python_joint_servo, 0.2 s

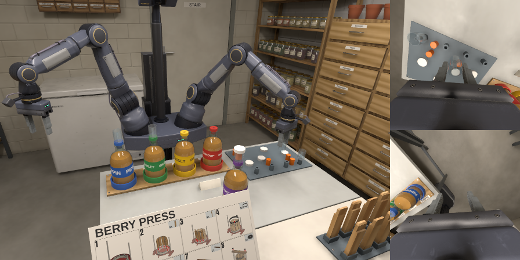R joints -18 9 -75 91 -3 70 -25, 280 -541 1032, 0 0 -100, -49 -87 0, 60. L joints 11 36 -34 80 4 56 -22, 463 493 892, 0 0 -100, 29 -96 0, 35. Torso joints 492. Base. Camera 1269 -270 1447, -84 32 -43, 34 94 2
right.servo_j([-0.314, 0.159, -1.311, 1.586, -0.045, 1.224, -0.444])
right.gripper.move(0.060)
left.servo_j([0.184, 0.631, -0.590, 1.389, 0.069, 0.983, -0.379])
left.gripper.move(0.035)
torso.move(0.492)
base.move(0.000, 0.000, 0.000)

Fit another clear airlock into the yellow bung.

right.servo_j([-0.313, 0.160, -1.310, 1.586, -0.044, 1.225, -0.445])
left.servo_j([0.042, 0.523, -0.613, 1.532, -0.003, 0.971, -0.316])
left.gripper.move(0.029)
